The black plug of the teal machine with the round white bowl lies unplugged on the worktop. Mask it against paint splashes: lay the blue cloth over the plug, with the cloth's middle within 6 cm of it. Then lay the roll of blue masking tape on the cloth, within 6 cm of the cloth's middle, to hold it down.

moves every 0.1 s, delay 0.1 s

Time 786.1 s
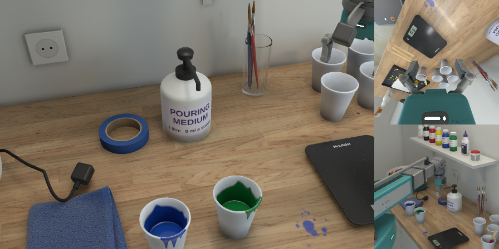C540 R560593396500600500415500553070e577544378

hold
R491500498500502500500
R476500494500505501500
R461500491499507502500
R450500488499509503500
R444500487499511503500
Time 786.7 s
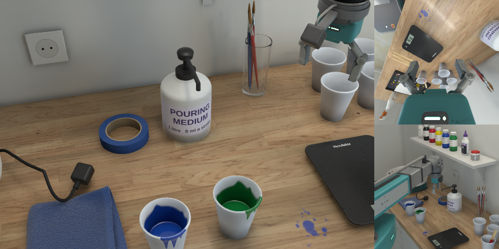C540 R544593393497600499421499562070e564544376

R442500486499512503500
R442500486499512503500
R443499486499511503500
R444499487499511503500
R443499487498511503500
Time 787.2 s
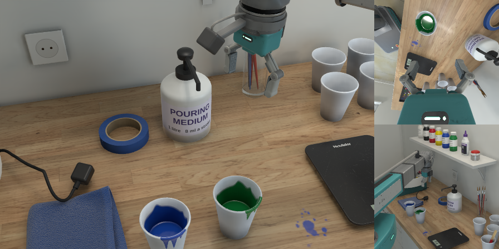C540 R516593386493600498435497576070e542544372

R443499486498511503500
R443499486498511503500
R443499486498511502500
R443499487498511502500
R443499487498511503500
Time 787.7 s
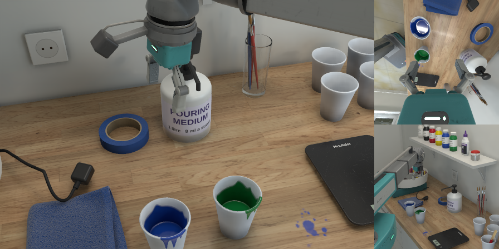C540 R480592377488599497455497589070e508544367

R444499486498511503500
R444499487498511503500
R443499487498511503500
R451499488498510502500
R463499491498507502500
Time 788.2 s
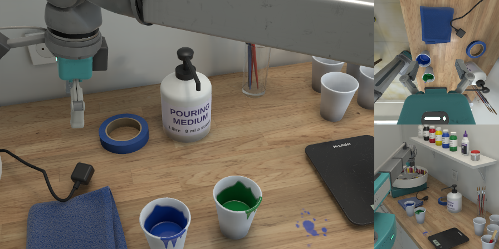C540 R450592370483599496475499597070e481544361

R478499495499504502500
R492499498
hold
hold
hold
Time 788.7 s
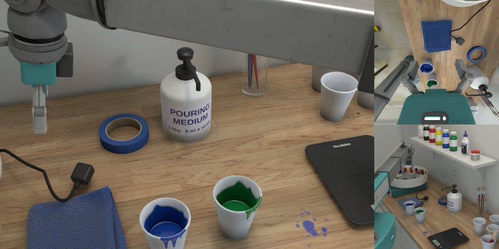C540 R444592369481598496478500598070e476544360

hold
hold
R501502500
R500507500e500507501
R500512500e499512501
R500516500e499516501
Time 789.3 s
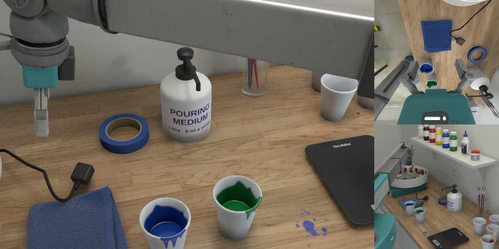C540 R444594369481598496478500598070e476545360

R500519500e500519501
R500523500e499521501
R500527500e498522501
R500528500e498522501
R500527500e499522501
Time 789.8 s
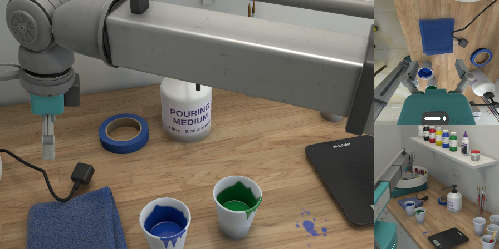C540 R444607369482598496478500598070e476558360

R500528500e499521501
R500527500e500521501
R500527500e500521501
R501528500e499521501
R501528500e499521501
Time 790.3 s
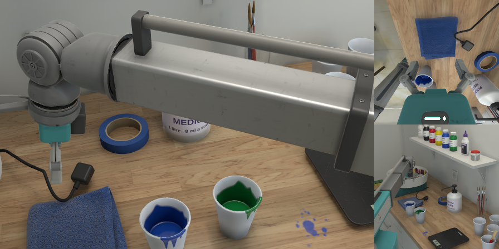C540 R444619369482598496478500598070e476571360

R500528500e499521501
R500528501e499521501
R500528500e499521501
R500528500e499521501
R500528500e499521501
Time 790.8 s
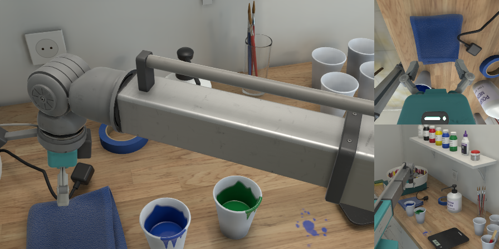C540 R444630369482598496478500598070e476581360

R500527500e500521501
R500527500e500521501
R500528500e499522501
R500527500e499521501
R500527500e500522501
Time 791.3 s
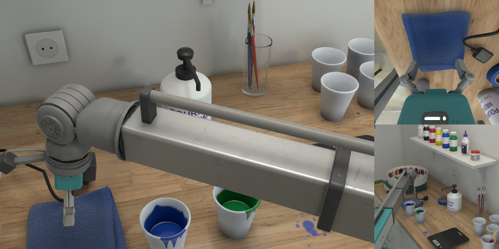C540 R444644369482598496478500598070e476596360

R500528500e499521501
R500528500e499521501
R500526500e500521501
R501523500e501521501
R501517500e501518501
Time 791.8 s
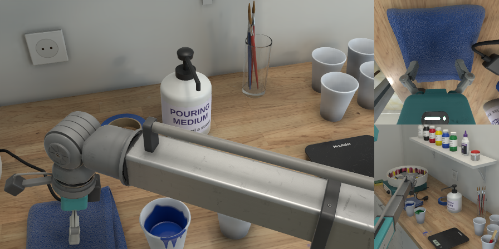C540 R444655369482598496478500598070e476606360

R500510500e500511501
R500504500e499504501
hold
hold
hold
hold
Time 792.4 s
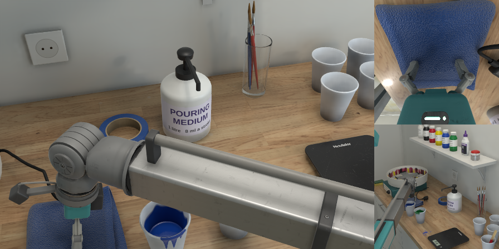C540 R444659369481598496478500598070e476611360

hold
R500501500
R500502500
R500503500
R500503500
R500503500
R500504500
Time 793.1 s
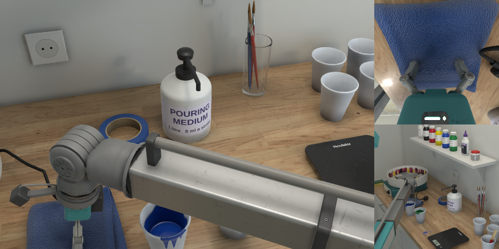C540 R444661369481598496478500598070e476613360

R500505500
R500505500
R500505500
R500500500
hold
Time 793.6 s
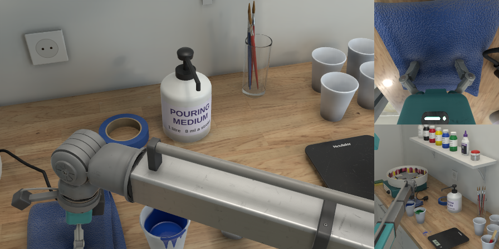C540 R444663369481598496478500598070e476615360

R499500501
hold
hold
R500500500500500501493
R500499500499500504500
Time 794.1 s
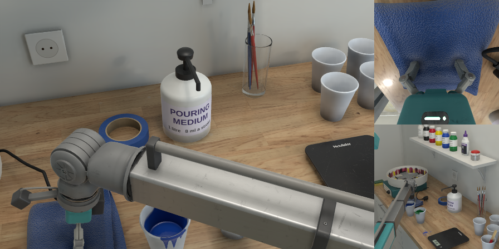C540 R444662369481598496478500598070e476615360

R500498501498500508490
R501497501498500508490
R501497500498500507490
R500498500498500506490
R501498501499500505490
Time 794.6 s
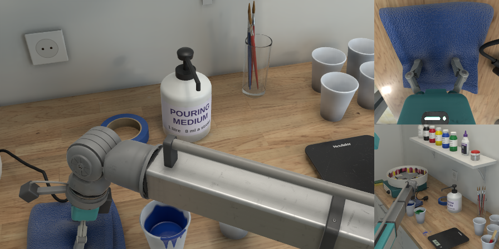C540 R445661369468595493478500598052e483615362

R500498501499500504490
R500498501499500503490
R500499500500500503490
R500499500500500502490
R500499501500500502490
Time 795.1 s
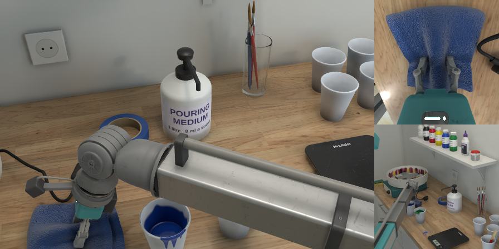C540 R446660369463592492478500598032e486615362

R500500501500500501490
R500500500500500500490
R499501500500500500490
R499501501500500500490
R499501501500500500490
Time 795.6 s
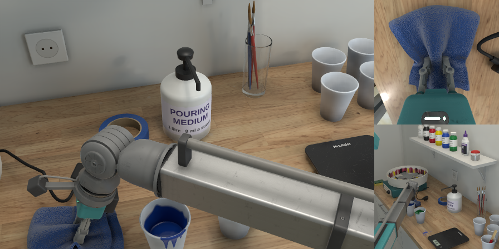C540 R446659369461592492478500598019e487615362

R499501501500500500491
R499501501500500499491
R499501501500500499491
R499501501500500500492
R499498501
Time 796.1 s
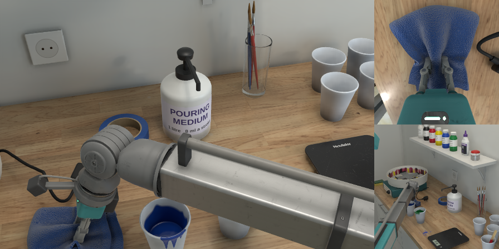C540 R446659369461592492478500598016e487615362

R499493501e499492500
R499486500e499485500
R500479500e500481500
R501473500e502478501
R500471500e503478501
